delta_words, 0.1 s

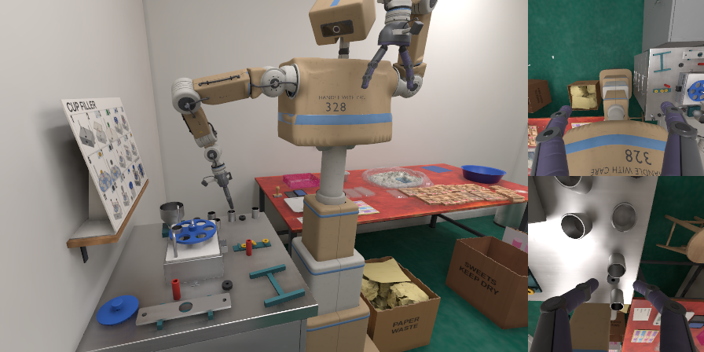R -146 452 1048, 25 97 6, -25 0 97, 50, tips 0 -34 146, 0 33 147. L 350 -30 772, 0 100 0, -97 0 -25, 126, tips 0 75 146, 0 -74 147. Base. Camera 1409, 0 30 95, 100 0 0

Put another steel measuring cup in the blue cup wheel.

R down 1 away 1 tipaway 0 open 1t500500500i500500500 L right 0 B500500500
